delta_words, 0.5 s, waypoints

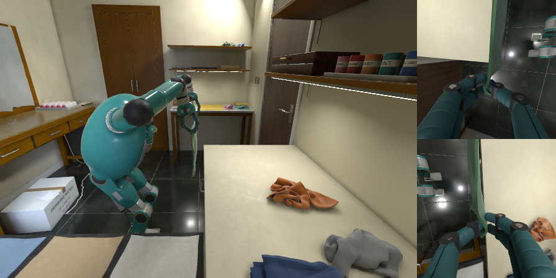R -76 304 927, 28 96 9, 96 -28 3, 0, tips 0 -11 147, 12 5 147, -12 5 148. L -86 305 1318, 28 96 -7, -96 28 -3, 0, tips 0 6 147, 12 -7 148, -12 -4 147. Base. Camera 1347, 0 36 93, 100 -1 0

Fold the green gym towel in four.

R right 4 down 59 tipaway 0t500532479i500476487m500476486 L right 3 down 58 away 2 tipaway 0t500484491i500514494m500512494 B500500500
